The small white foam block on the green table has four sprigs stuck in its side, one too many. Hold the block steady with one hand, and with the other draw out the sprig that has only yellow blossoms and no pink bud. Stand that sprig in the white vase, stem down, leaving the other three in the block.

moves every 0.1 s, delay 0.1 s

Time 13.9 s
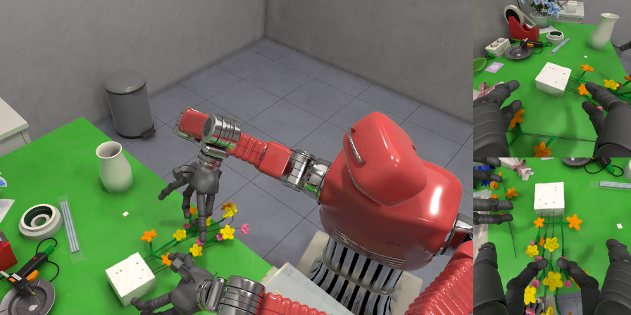C543 R465696402462583460436507577126t518407637i518589639m482515647r482485647e462692489 L456696357427553543550500586105t518560647i518440647m482440647r482560647e576691324

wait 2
L501497501
hold
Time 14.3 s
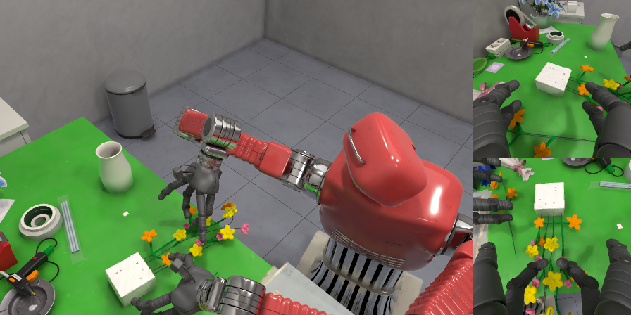C543 R465696402462583460436507576126t518407637i518589639m482515647r482485647e462692489 L456696357427553543550500586105t518560647i518440647m482440647r482560647e576691324

L501497501
hold
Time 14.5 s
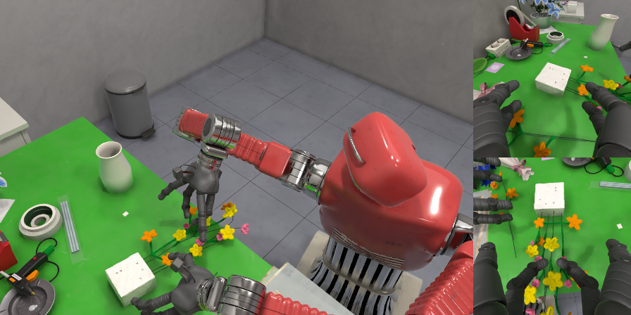C543 R465696402462583460436507576126t518407637i518589639m482515647r482485647e462692489 L456696357427553543550500586105t518560647i518440647m482440647r482560647e576691324

hold
Le501494499
Le506485497
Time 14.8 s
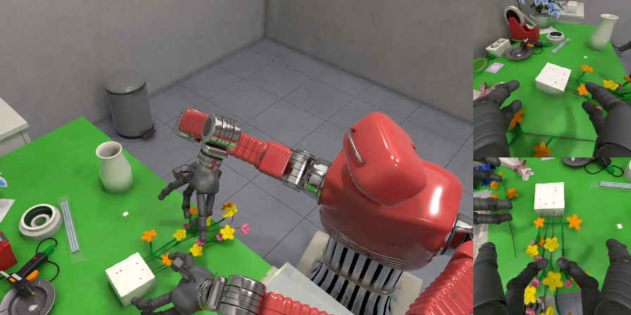C543 R465696402462583460436507576126t518407637i518589639m482515647r482485647e462692489 L456696357427553543550500586105t518560647i518440647m482440647r482560647e576690324

Le507478497
Le506477499
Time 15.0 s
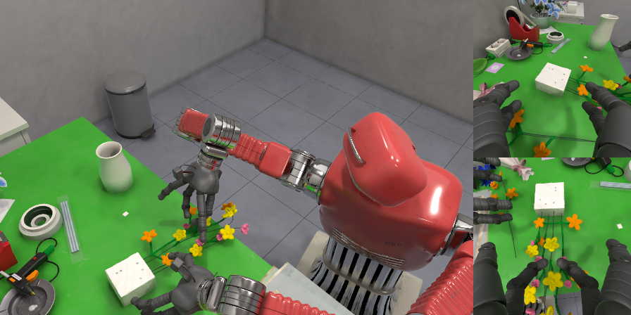C543 R465696402462583460436507576126t518407637i518589639m482515647r482485647e462692489 L456696357427553543550500586105t518560647i518440647m482440647r482560647e578686323

Le504478501
Le504479502
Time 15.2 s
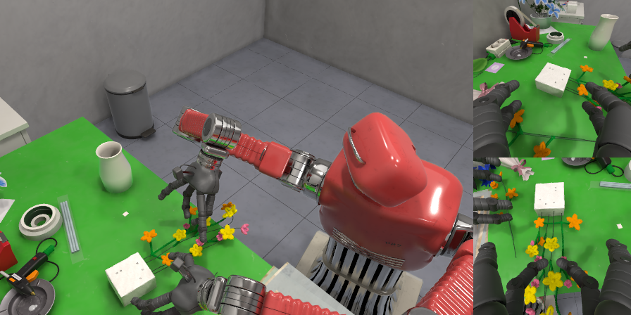C543 R465696402462583460436507576126t518407637i518589639m482515647r482485647e462692489 L456696357427553543550500586105t518560647i518440647m482440647r482560647e579681323

Le504479503
Le502481504
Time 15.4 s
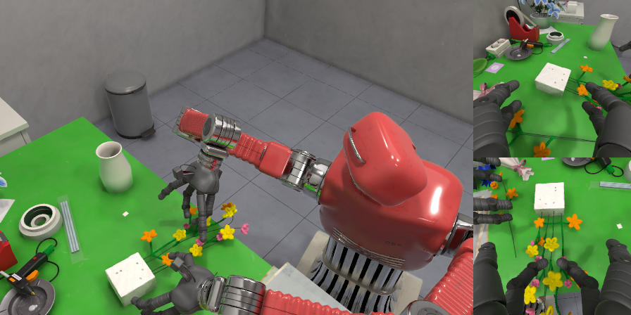C543 R465696402462583460436507576126t518407637i518589639m482515647r482485647e462692489 L456696357427553543550500586105t518560647i518440647m482440647r482560647e580677324

Le504480505
Le502481506
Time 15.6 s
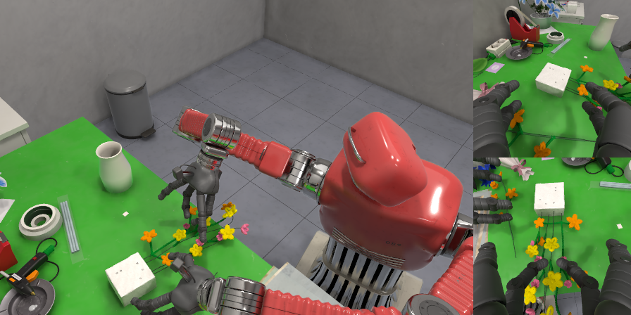C543 R465696402462583460436507576126t518407637i518589639m482515647r482485647e462692489 L456695357427553543550500586105t518560647i518440647m482440647r482560647e580673325

Re500500501 Le502482507
Le502483508
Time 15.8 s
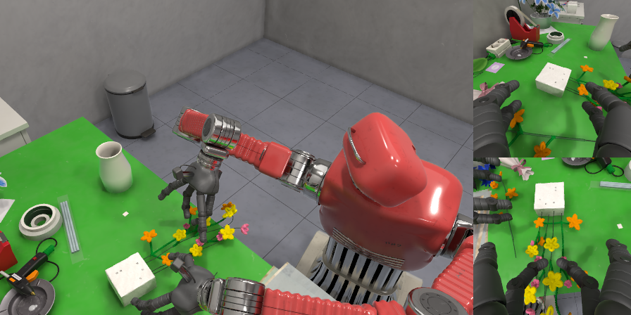C543 R465696402462583460436507576126t518407637i518589639m482515647r482485647e462692489 L456696357427553543550500586105t518560647i518440647m482440647r482560647e581669326

Le501485508
hold
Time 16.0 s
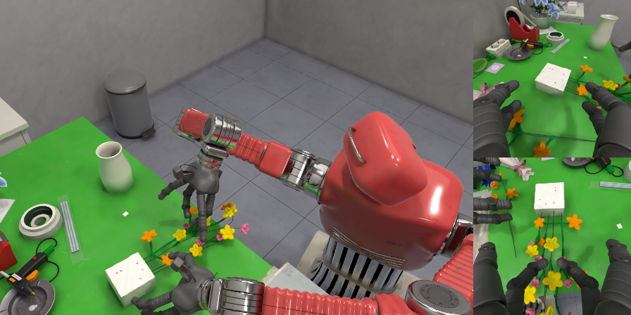C543 R465696402462583460436507576126t518407637i518589639m482515647r482485647e462692489 L456696357427553543550500586105t518560647i518440647m482440647r482560647e581666328

hold
hold
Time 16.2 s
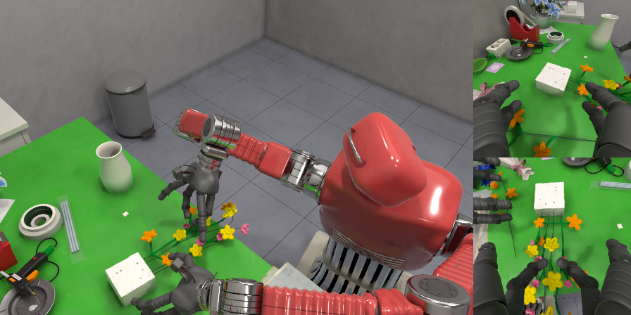C543 R465696402462583460436507576126t518407637i518589639m482515647r482485647e462692489 L456695357427553543550500586105t518560647i518440647m482440647r482560647e581665328

R500500500 L499502501502500502500
R500501500 L497505501504499505500
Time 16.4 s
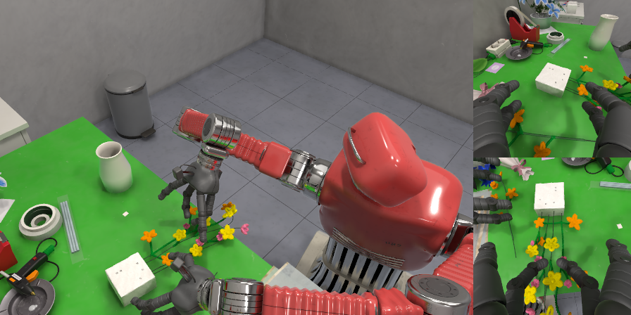C543 R465696402462583460436507576126t518407637i518589639m482515647r482485647e462692489 L456695357427553543550500586105t518560647i518440647m482440647r482560647e581665328

R500502500 L496510501507499508500
R501503500 L494512502508499510500
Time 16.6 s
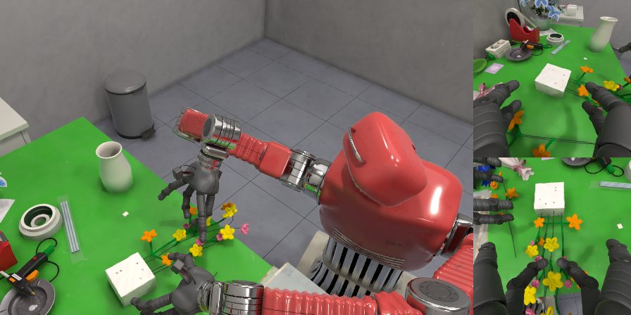C543 R465696402462583460436507576126t518407637i518589639m482515647r482485647e462692489 L455697357424548544550499587105t518560647i518440647m482440647r482560647e582669325

R501504499 L493515503509499510500
R500506499 L493514503510499511500
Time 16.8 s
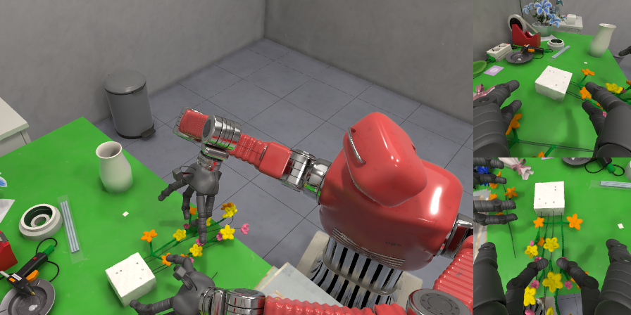C543 R465697402462583460436507576126t518407637i518589639m482515647r482485647e463693489 L453700358421539546549497587105t518560647i518440647m482440647r482560647e582676322

R500506499 L494513503510499511500
R499506499 L492514503510499511500
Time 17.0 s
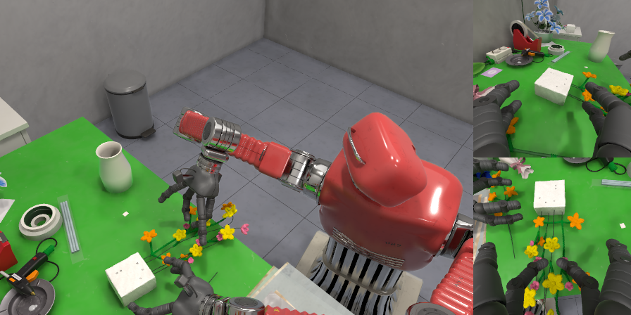C543 R465699401462583460436507576126t518407637i518589639m482515647r482485647e463694489 L452703358418530548549495587105t518560647i518440647m482440647r482560647e582685319

R499506499 L487513507508499509500
R499507499 L482512510506499508500
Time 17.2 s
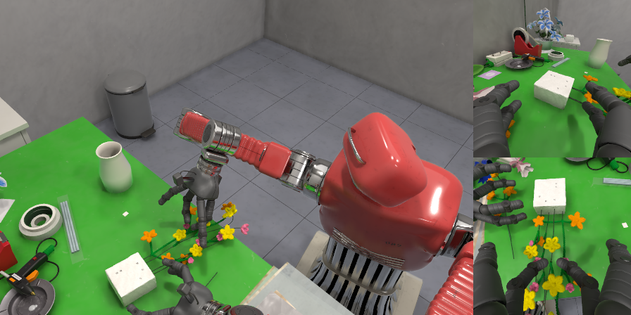C543 R465700401462583460436507576126t518407637i518589639m482515647r482485647e463694490 L450706359415521549549492587105t518560647i518440647m482440647r482560647e580694319

R498506499 L480508514
R497505498501500500500 L479506513
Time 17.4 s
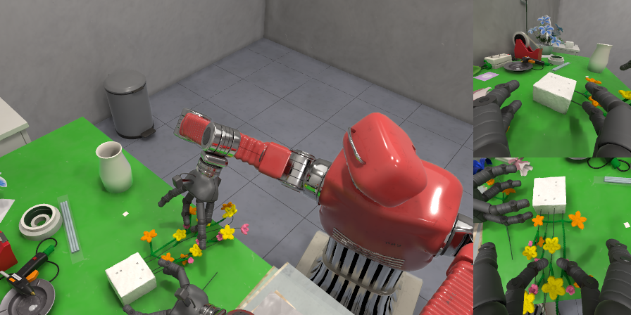C543 R465702401462583460436507576126t518407637i518589639m482515647r482485647e463695490 L446708361414515549549491587105t518560647i518440647m482440647r482560647e577701323

R498503498 L483502512
R498502498500500500500 L487502510
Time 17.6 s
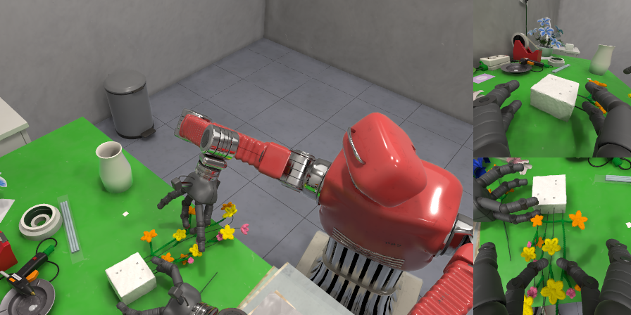C543 R464703400462584461436507577126t518407637i518589639m482515647r482485647e463695490 L441709364414514550549491587105t518560647i518440647m482440647r482560647e573702327

R499502499 L491501508
R499501500 L493500508
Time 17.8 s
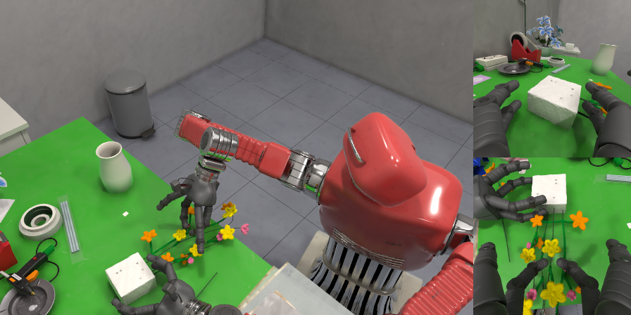C543 R463704399462584461436507577126t518407637i518589639m482515647r482485647e463695490 L439710365414514549549492587105t518560647i518440647m482440647r482560647e571703330

L496499506
hold
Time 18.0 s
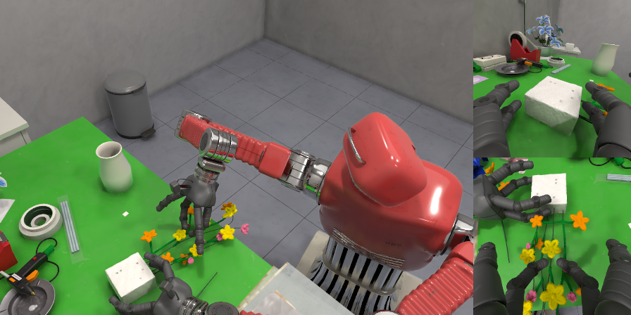C543 R463704399462584461436507577126t518407637i518589639m482515647r482485647e463695490 L438710367414514549549491587105t518560647i518440647m482440647r482560647e570703331

hold
hold
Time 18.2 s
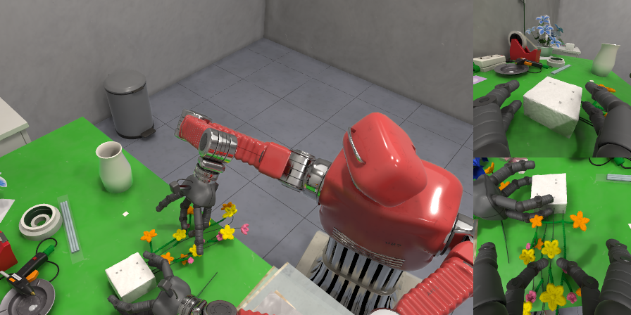C543 R463704399462584461436507577126t518407637i518589639m482515647r482485647e463695490 L437710367414514549549492587105t518560647i518440647m482440647r482560647e570703331

R500499500 Lt500495500i500502500m500502500r500498500
R499500499 Lt500494500i500504500m500504500r500496500
R499501498
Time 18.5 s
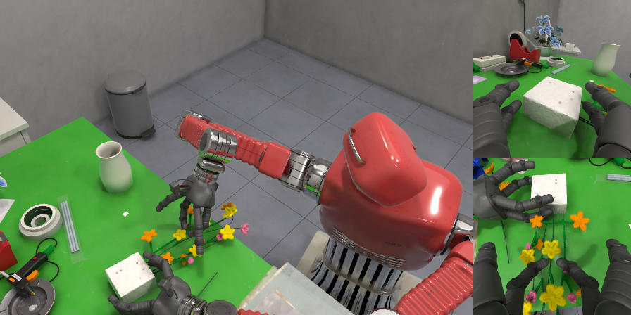C543 R463705399462584461436507577126t518407637i518589639m482515647r482485647e463695490 L437710367414514549549492587099t518557647i518441647m482441647r482559647e570703331

R499501499 Li500504500m500504500r500496500
R499500499500501500500 Li500504500m500504500r500496500
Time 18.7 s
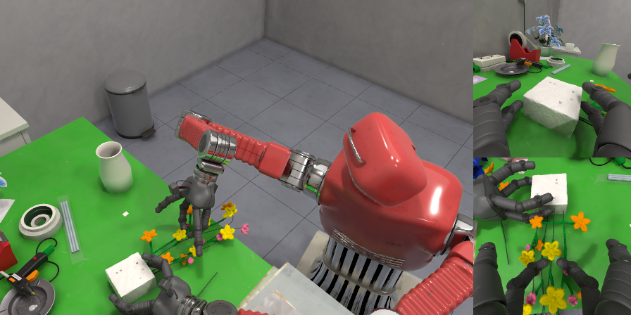C543 R463705399462584461436507576126t518407637i518589639m482515647r482485647e463695490 L437710367414514549549491587095t518555647i518443647m482443647r482557647e570703331

R499500499 Lt500499500i500504500m500504500r500496500
Lt500498500i500503500m500499500r500501500
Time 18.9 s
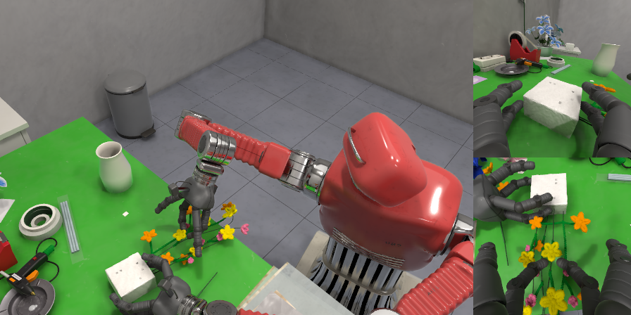C543 R462706398462584461437507577126t518407637i518589639m482515647r482485647e463695490 L437710367414514549549492587093t518554647i518446647m482444647r482556647e570703331

R500499501 Lt500501500i500502500m500503500r500497500
Lt500493501i500512501m500514501r500486501
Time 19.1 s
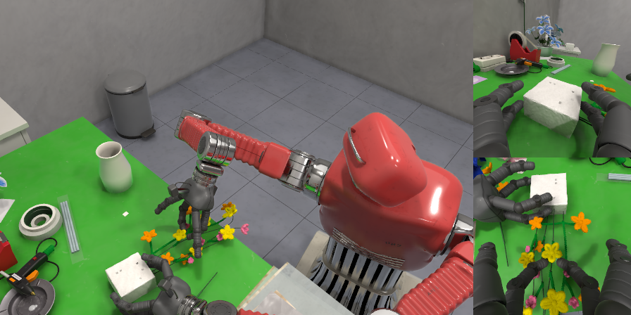C543 R462706398462584461437507577126t518407637i518589639m482515647r482485647e463695490 L437710367414514549549492587091t518554647i518447647m482444647r482556647e570703331

Lt500486500i500523499m500526499r500474499
R500499500 Lt500483500i500526498m500529499r500471499
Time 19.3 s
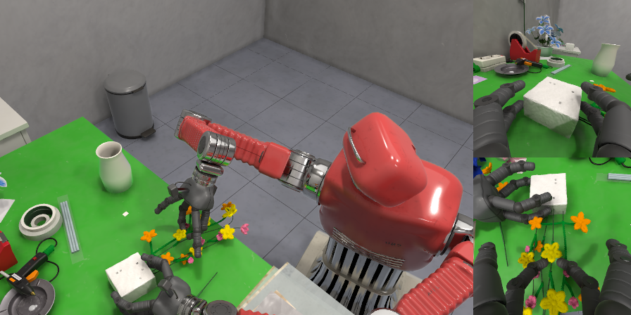C543 R462706398462584461437507577126t518407637i518589639m482515647r482485647e463695490 L437710367414514549549492587075t518548647i518457647m482447647r482554647e570703331

R498501498 Lt500491500i500514499m500523500r500476500
R496504496 Lt500511500i500482500m500499500r500499500
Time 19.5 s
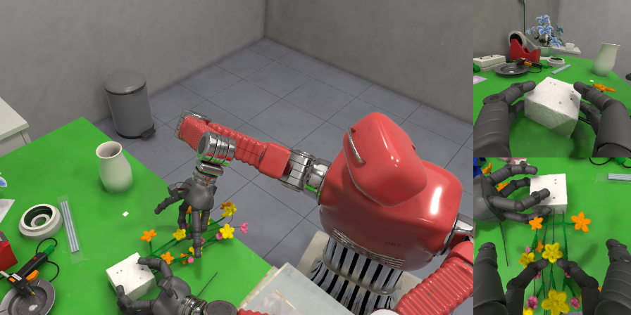C543 R462706398462584461437507577126t518407637i518589639m482515647r482485647e463695490 L437710367414514549549492587051t518538647i518471646m482450647r482552647e570703331

R494506495
R493507494 Lt500511499r500500499
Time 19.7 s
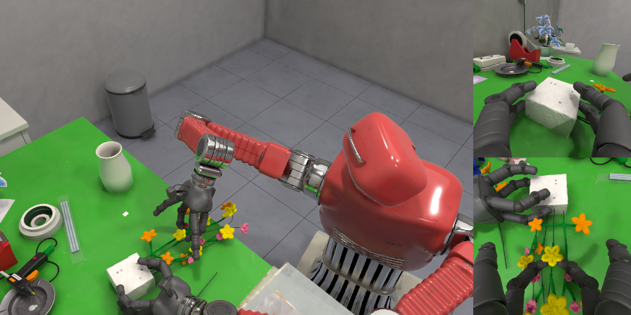C543 R461708397462584461437507577126t518407637i518589639m482515647r482485647e463695490 L437710367414514549549491587077t518549647i518456647m482448647r482552647e570703331

R494505495 Lr500500499
R496504496
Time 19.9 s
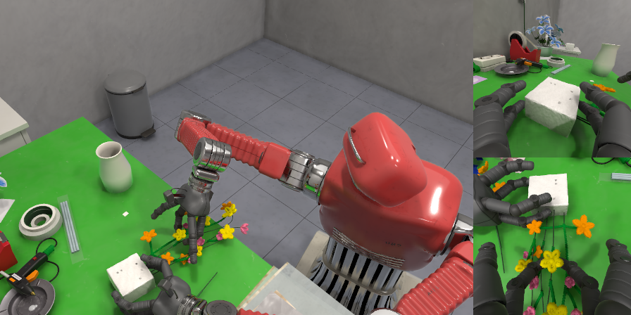C543 R459709395462584461437507577126t518407637i518589639m482515647r482485647e463696489 L437710367414514549549491587087t518552647i518449647m482447647r482552646e570703331

R497503497
R497503497 Lr500499500
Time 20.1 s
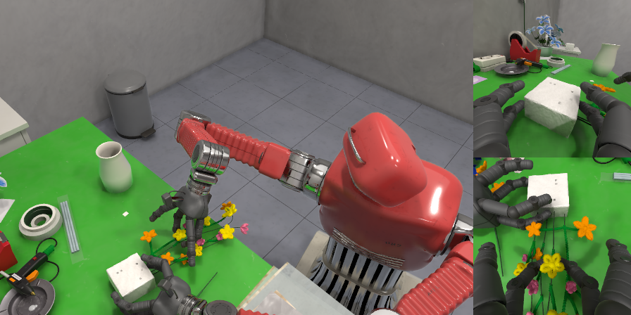C543 R458710395462584461437507577126t518407637i518589639m482515647r482485647e463696489 L437710367414514549549492587087t518552646i518448647m482447647r482553646e570703331

R498501498 Lm500501500
Rt500499499r500499499
